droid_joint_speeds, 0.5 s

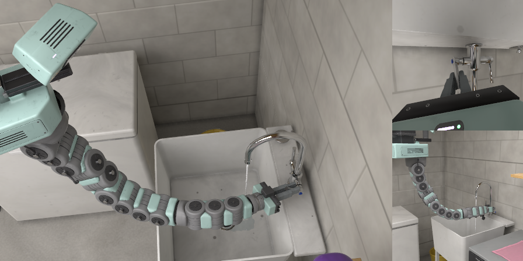R joints 31 10 5 16 79 -12 -83, 809 -305 952, 99 -1 -16, -2 98 -19, 13. Torso joints 483. Base. Camera 292 -809 2297, 18 55 -82, 91 -41 -7

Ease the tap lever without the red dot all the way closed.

[-0.41, 0.06, 0.31, 0.01, -0.50, -0.12, 1.13, 1.00, 0.000, 0.000, 0.000, 0.000]
